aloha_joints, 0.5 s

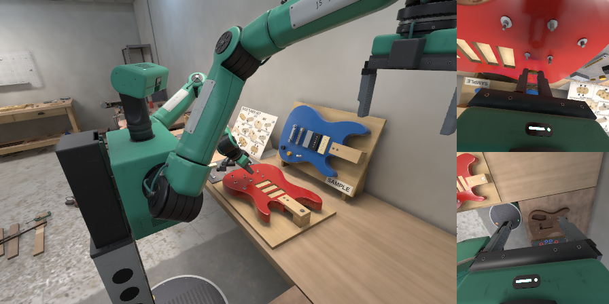R joints 146 -7 93 78 -145 -104 -77, 387 -569 543, 0 0 -100, 0 -100 0, 110. L joints 122 17 -126 128 -117 64 118, 509 56 116, 56 0 -83, 0 100 0, 20. Torso joints 625. Base. Camera -19 -737 655, 42 81 -41, 87 -49 -6
[2.129, 0.297, -2.205, 2.237, -2.041, 1.108, 2.066, 0.19, 2.555, -0.115, 1.620, 1.364, -2.529, -1.810, -1.348, 1.00, 0.625, 0.000, 0.000, 0.000]

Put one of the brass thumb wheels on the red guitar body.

[2.057, 0.442, -2.139, 1.918, -1.288, 1.105, 1.299, 0.00, 2.554, -0.115, 1.620, 1.366, -2.529, -1.808, -1.348, 1.00, 0.626, 0.000, 0.000, 0.000]
